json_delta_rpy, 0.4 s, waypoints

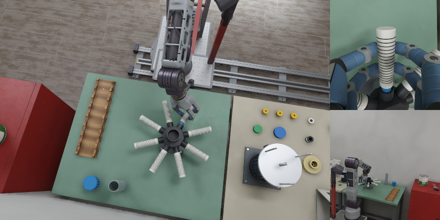R 656 92 845, 15 34 -93, 34 86 37, 17, tips 19 -14 144, 18 18 145, -18 18 146, -18 -15 145. Base. Camera 963 46 1804, -30 -5 -95, -17 99 0

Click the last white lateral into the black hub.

{"arm": {"position": {"x": 10.0, "y": -4.3, "z": 0.0}, "rotation": {"roll": 0.0, "pitch": 0.0, "yaw": -0.1}, "grip": 0.02, "thumb": {"thumb_x": -0.2, "thumb_y": 31.9, "thumb_z": -20.0}, "index": {"index_x": 0.0, "index_y": -48.9, "index_z": -35.9}, "middle": {"middle_x": 0.0, "middle_y": -50.8, "middle_z": -38.0}, "ring": {"ring_x": 0.0, "ring_y": 45.2, "ring_z": -33.0}}, "base": {"forward": 0.0, "left": -0.1, "turn_left": 0.0}}
